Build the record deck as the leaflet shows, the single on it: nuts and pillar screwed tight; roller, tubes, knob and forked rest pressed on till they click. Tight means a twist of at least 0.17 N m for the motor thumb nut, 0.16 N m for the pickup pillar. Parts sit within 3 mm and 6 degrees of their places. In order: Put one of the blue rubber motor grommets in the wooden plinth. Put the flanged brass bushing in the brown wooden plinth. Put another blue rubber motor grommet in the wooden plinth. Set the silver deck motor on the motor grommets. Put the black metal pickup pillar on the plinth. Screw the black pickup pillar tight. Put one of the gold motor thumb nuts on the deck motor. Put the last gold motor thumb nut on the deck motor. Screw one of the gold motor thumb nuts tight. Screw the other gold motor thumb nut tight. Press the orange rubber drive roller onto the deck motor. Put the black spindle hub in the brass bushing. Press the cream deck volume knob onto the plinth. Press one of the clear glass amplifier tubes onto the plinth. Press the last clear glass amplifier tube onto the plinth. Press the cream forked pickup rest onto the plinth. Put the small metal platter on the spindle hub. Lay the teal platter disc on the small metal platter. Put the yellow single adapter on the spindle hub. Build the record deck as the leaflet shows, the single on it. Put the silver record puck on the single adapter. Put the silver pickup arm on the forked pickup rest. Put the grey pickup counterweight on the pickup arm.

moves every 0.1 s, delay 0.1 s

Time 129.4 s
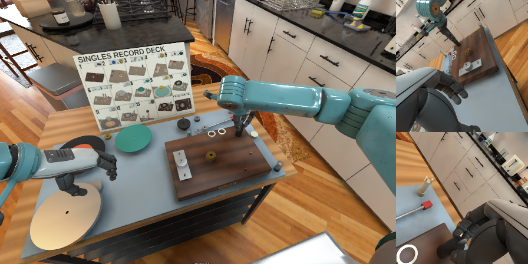C549 R537609359499600500579500562017t510530623i524561625m506562625e585556315 L439592295500600500426500432050t515485624i524420625m506421625e378570229 E482549

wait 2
Rt507512497i499495498m499494497
Rt499500500i500499500m499500500
Rt500499500i500501500m500501500
Rt500499500i500501500m500502500
Rt501499500i500502500m500502500
Rt501498500i500503500m500503500
Rt503495500i499506500m500506500
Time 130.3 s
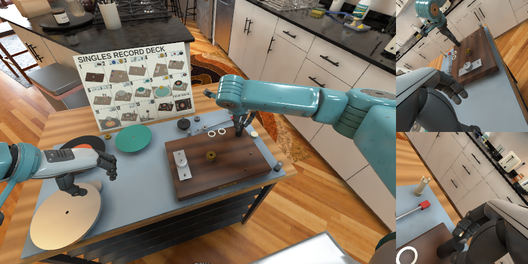C549 R537609359500600500580500561022t509527624i525564625m506565625e584556315 L439592295500600500426500432050t515485624i524420625m506421625e378570229 E482549

Rt504495500
Rt504498500
hold
R500500500500492500500
R500500500500477500500t501500500
